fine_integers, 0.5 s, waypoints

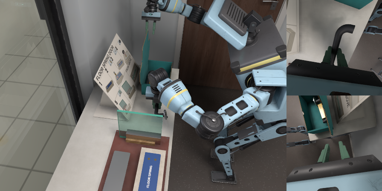R 661 -199 218, 0 38 -93, 100 -1 0, 30. L 556 278 65, -1 -9 -100, -100 -3 1, 18. Base. Camera 492 1152 972, 11 -72 -69, -99 -16 0
66107,-19898,21780,-20187,-19998,-3886,3012,55597,27751,6481,22056,-21426,850,1808,0,0,0

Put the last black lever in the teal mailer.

66109,-19938,21766,-20186,-19994,-3891,3012,55628,17117,11964,21318,-21761,871,1000,1,6,0
